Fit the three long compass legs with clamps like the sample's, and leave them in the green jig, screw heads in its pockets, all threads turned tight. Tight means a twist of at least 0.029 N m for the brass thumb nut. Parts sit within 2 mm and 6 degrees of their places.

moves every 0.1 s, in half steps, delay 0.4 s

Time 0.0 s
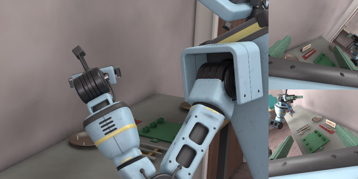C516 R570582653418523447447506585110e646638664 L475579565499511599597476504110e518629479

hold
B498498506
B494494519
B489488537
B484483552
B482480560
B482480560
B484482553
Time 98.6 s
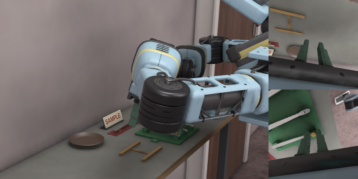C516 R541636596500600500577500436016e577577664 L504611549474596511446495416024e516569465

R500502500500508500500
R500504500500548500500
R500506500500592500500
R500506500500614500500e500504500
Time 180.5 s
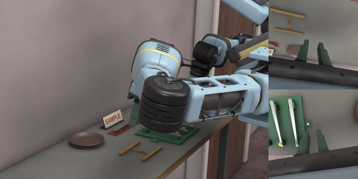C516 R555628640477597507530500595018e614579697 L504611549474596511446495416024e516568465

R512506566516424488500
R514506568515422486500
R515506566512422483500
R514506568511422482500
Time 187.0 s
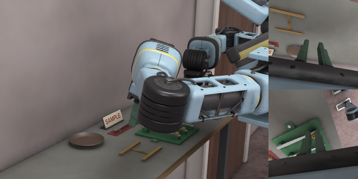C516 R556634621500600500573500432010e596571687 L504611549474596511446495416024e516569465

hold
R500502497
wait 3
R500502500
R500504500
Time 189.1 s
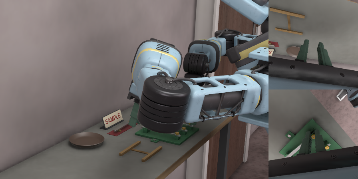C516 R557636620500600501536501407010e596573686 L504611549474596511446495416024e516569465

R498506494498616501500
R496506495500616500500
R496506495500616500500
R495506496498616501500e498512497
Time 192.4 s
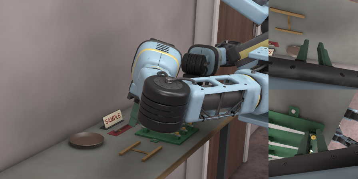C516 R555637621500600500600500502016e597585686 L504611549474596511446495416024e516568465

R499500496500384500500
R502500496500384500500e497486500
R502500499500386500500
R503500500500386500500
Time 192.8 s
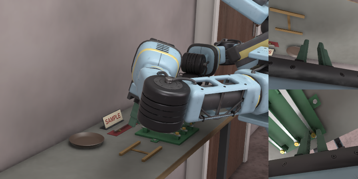C516 R555636620500600500568500573016e596583685 L504611549474596511446495416024e516568465

R503500500500384500500
R503500500500384500500
R500500500502384499500e498488501
R500500500502384499500
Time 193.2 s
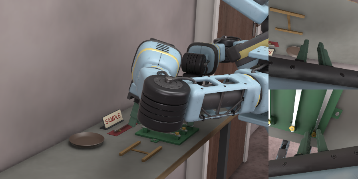C516 R555636619500600500489500599016e595580685 L504611549474596511446495416024e516568465

R500500500500384500500
R500500500499384498500e500486503
R500500500499386498500
R500498500500386500500
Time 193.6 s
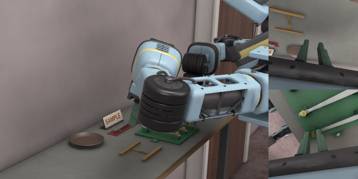C516 R555636620500600501417500556016e595579685 L504611549474596511446495416024e516568465

R500500500500384500500
R500502500500384500500
R500502500500386500500e499490498
R500500500500384500500
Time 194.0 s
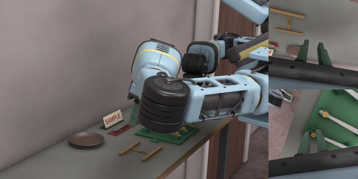C516 R556636620500600500404500473016e595576686 L504611549474596511446495416024e516569465

R500500500502384499500
R500500500502386499500
R500500500500386500500e500490500
R500500500500384500500
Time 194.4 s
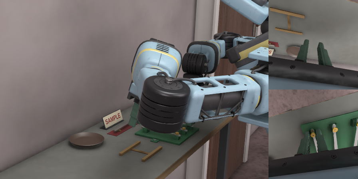C516 R555636620500600500457500410016e595575686 L504611549474596511446495416024e516569465

R500500500500408500500
R500500500500456500500
hold
R500500500500500500500
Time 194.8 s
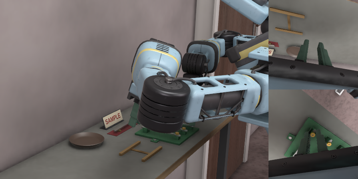C516 R555636620500600500540500408016e595574685 L504611549474596511446495416024e516568465

hold
R500500500500500500483
hold
hold
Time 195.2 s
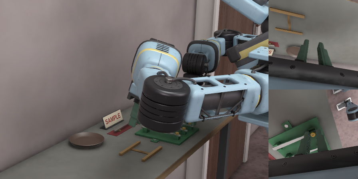C516 R555636620500600500574500433016e595573686 L504611549474596511446495416024e516568465

hold
R500502500500526500500
R500504500500572500500
R500506500500604500500
R500506500500614500500e500504500
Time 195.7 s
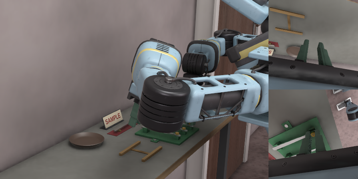C516 R555636620500600500574500433010e595573686 L504611549474596511446495416024e516568465

R500506500499616498500
R502506499499616498500
R502506499500616500500
R502506499500616500500
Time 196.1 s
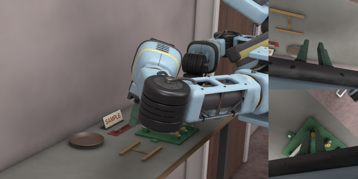C516 R555636620500600501527501404010e595574685 L504611549474596511446495416024e516568465

R500506497498614501500e500508500
R500506497498616501500
R500506497500616500500
R499506498500616500500
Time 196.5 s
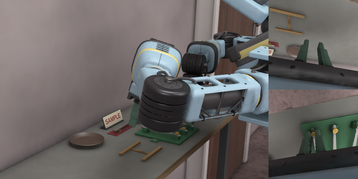C516 R555636620500600501445501417010e595576685 L504611549474596511446495416024e516568465

R499506498498616501500
R499506498498616501500e503510500
R499506498498616501500
R499508498498618501500
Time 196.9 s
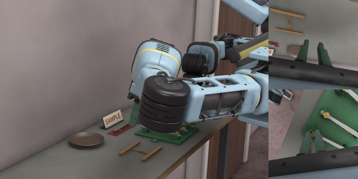C516 R555636620500600501401500488010e595577685 L504611549474596511446495416024e516568465

R499508498498616501500
R499508498500616500500e500510500
R499508498500616500500
R499508498500616500500
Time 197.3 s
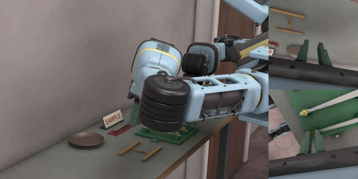C516 R555636620500600501426500567010e595579685 L504611549474596511446495416024e516568465

R500508500500616500500
R498508501500616500500
R498508501500616500500e503512500
R500508500500616500500
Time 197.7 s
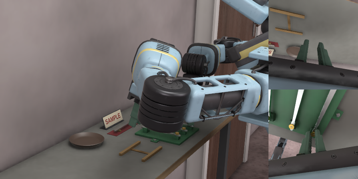C516 R555636620500600501503499600010e595581685 L504611549474596511446495416024e516568465

R500506500501616502500
R500504500500616500500
R501504502500592500500
R501504502500546500500
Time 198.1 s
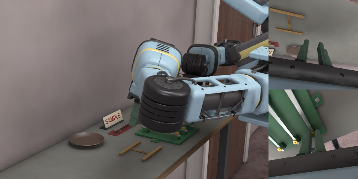C516 R555636620500600500578500563010e596584685 L504611549474596511446495416024e516568465

hold
hold
R500504500500500500510
R500504500500500500506
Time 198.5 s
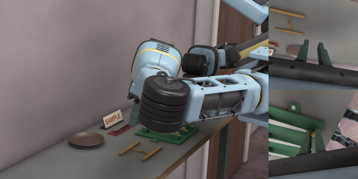C516 R555636620500600500600500496010e596587685 L504611549474596511446495416024e516568465

hold
hold
R500500500500492500500
R500498500500452500500
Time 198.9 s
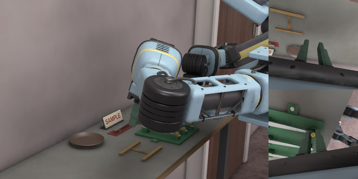C516 R555637620500600500600500494017e596587685 L504611549474596511446495416024e516568465

R500494500500410500500e497478502
R500496500500388500500
R500498500500384500500
R500500500500386500500
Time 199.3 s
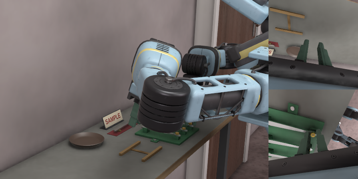C516 R555637620500600500600500501016e596588685 L504611549474596511446495416024e516568465

R500500500502386499500
R500500500502384499500e497484500
R499500498500384500500
R500500500499384498500
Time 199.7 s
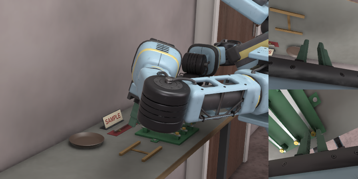C516 R555636620500600500568500574016e596584685 L504611549474596511446495416024e516568465

R500500500499386498500
R498500501500384500500
R500500500500386500500e498486501
R500500500500386500500
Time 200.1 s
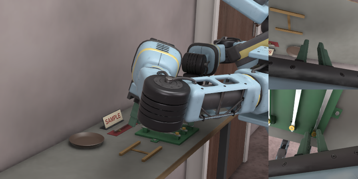C516 R555636619500600501488499599016e595581685 L504611549474596511446495416024e516568465

R500500500500384500500
R500500500500384500500
R500500500500384500500e500490500
R500500500500384500500
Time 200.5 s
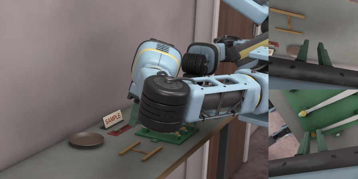C516 R555636620500600501417500556016e595580685 L504611549474596511446495416024e516568465

R500500500499384498500
R500500500500386497500
R500500500500386500500e497486500
R500502500500386500500
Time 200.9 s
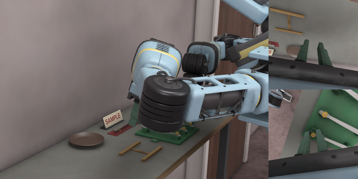C516 R555636620499600500404500473016e595578685 L504611549474596511446495416024e516568465

R500500500500384500500
R500500500500384500500
R500500500500384500500
R500500500500384500500e499488498
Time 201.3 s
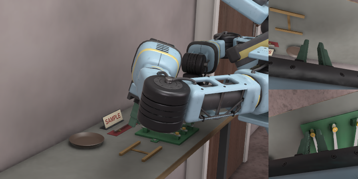C516 R555636620500600500457500410016e595576685 L504611549474596511446495416024e516568465

R500500500500392500500
R500500500500432500500
R500500500500476500500
hold
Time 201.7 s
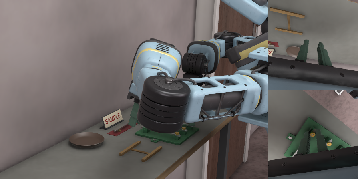C516 R555636620500600500540500409016e595575686 L504611549474596511446495416024e516569465

hold
R500500500500500500483
hold
hold
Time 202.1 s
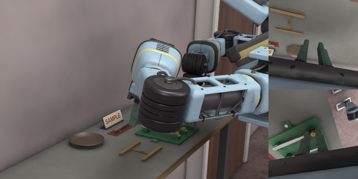C516 R555636620500600500574500432016e595574686 L504611549474596511446495416024e516568465

hold
R500502500500508500500
R500504500500548500500
R500506500500590500500
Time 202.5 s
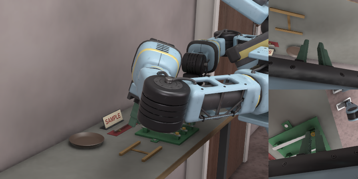C516 R555636620500600500574500433010e595574686 L504611549474596511446495416024e516568465

R500506500500610500500
R500506500500618500500e499506498
R500506500500618500500
R502506499500616500500
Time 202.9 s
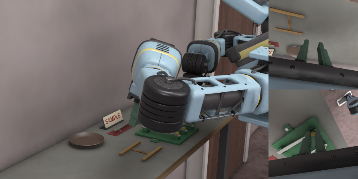C516 R555636620500600500556500417010e595574686 L504611549474596511446495416024e516568465

R502506499500616500500
R502506499498616501500
R500506497498616501500e501508502
R500508497497616500500
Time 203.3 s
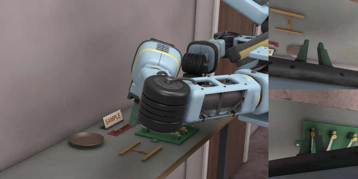C516 R555636620500600501474501404010e595575685 L504611549474596511446495416024e516568465

R500508497497616500500
R500508497500616500500
R499508498500616500500
R499508498498616501500e502510499
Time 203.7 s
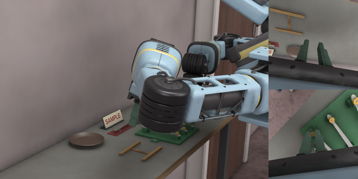C516 R555636620500600501410500457010e595577686 L504611549474596511446495416024e516568465

R499508498498618501500
R499508498498618501500
R499508498498618501500
R497508500500616500500
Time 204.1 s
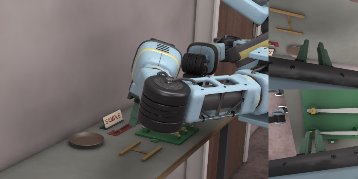C516 R555636620500600501408500540010e595579685 L504611549474596511446495416024e516569465

R497508500500616500500
R497508500501616502500e502512499
R497508500501616502500e502512499
R498508501500616500500e502514499
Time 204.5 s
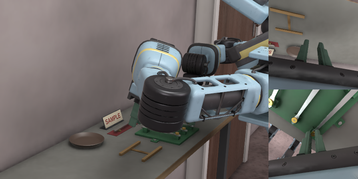C516 R555636620500600500471500596010e596582685 L504611549474596511446495416024e516568465

R498508501500616500500e503516500
R498508501500618500500e503516500
R498506501501618502500
R498504501501608502500
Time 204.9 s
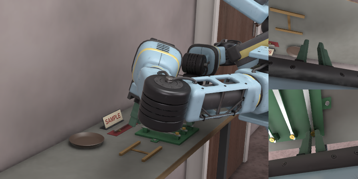C516 R555636619500600501553499585010e596584685 L504611549474596511446495416024e516568465

R501504502500568500500
R501504502500526500500
hold
hold
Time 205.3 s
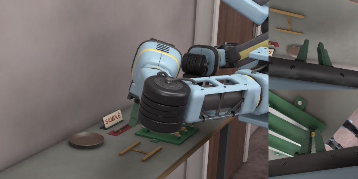C516 R555636619500600500599500515010e596587685 L504611549474596511446495416024e516568465

R500504500500500500510
R500504500500500500506
hold
hold
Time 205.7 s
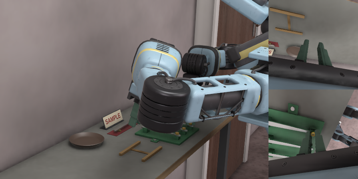C516 R555636620500600500600500494010e596588685 L504611549474596511446495416024e516568465

R500500500500492500500
R500498500500452500500
R500496500500410500500
R500496500500390500500
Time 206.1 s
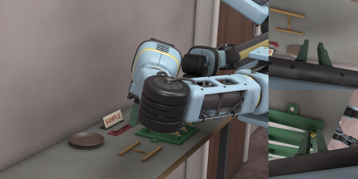C516 R555637620500600500600500494016e596588685 L504611549474596511446495416024e516568465

R500498500502384499500e497480502
R500500500502386499500
R500500500499384498500
R500500500499386498500
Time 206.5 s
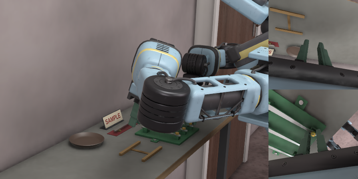C516 R555636620499600500592500539016e596587685 L504611549474596511446495416024e516568465

R498500501500386500500e498484501
R500500500500386500500
R500498500500384500500
R500500500500384500500
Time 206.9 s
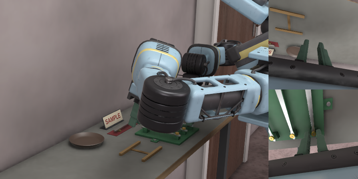C516 R555636620500600500531500595016e596584685 L504611549474596511446495416024e516568465

R500500500500384500500
R500500500500384500500e498484501
R500500500500386500500
R500500500500384500500
